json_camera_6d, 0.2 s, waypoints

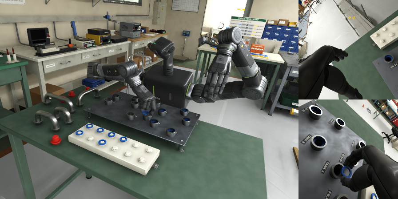R -17 58 957, -9 91 42, 87 27 -40, 25, tips 15 27 124, 23 66 125, 6 67 125, -10 43 56, -22 42 50. L 244 -41 781, -8 90 43, 44 -35 82, 96, tips 15 12 123, 21 -106 124, 4 -106 125, -13 -107 122, -28 -104 102. Base. Camera 1411, 8 -90 -43
{"right": {"position": [-0.017, 0.058, 0.957], "rotation": [0.478, -0.329, 0.814, 0.874, 0.269, -0.405], "gripper": 0.025, "thumb": [0.015, 0.027, 0.124], "index": [0.023, 0.066, 0.125], "middle": [0.006, 0.067, 0.125], "ring": [-0.010, 0.043, 0.056], "little": [-0.022, 0.042, 0.050]}, "left": {"position": [0.244, -0.041, 0.781], "rotation": [-0.893, -0.259, 0.369, 0.443, -0.351, 0.825], "gripper": 0.096, "thumb": [0.015, 0.012, 0.123], "index": [0.021, -0.106, 0.124], "middle": [0.004, -0.106, 0.125], "ring": [-0.013, -0.107, 0.122], "little": [-0.028, -0.104, 0.102]}, "base": [0.000, 0.000, 0.000]}

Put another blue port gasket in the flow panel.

{"right": {"position": [-0.011, 0.060, 0.972], "rotation": [0.448, -0.346, 0.824, 0.890, 0.260, -0.375], "gripper": 0.010, "thumb": [0.016, 0.040, 0.121], "index": [0.023, 0.061, 0.124], "middle": [0.006, 0.060, 0.123], "ring": [-0.011, 0.043, 0.056], "little": [-0.021, 0.041, 0.051]}, "left": {"position": [0.244, -0.041, 0.782], "rotation": [-0.893, -0.258, 0.370, 0.443, -0.351, 0.825], "gripper": 0.096, "thumb": [0.015, 0.012, 0.123], "index": [0.021, -0.106, 0.124], "middle": [0.004, -0.106, 0.125], "ring": [-0.013, -0.107, 0.122], "little": [-0.028, -0.104, 0.102]}, "base": [0.000, 0.000, 0.000]}
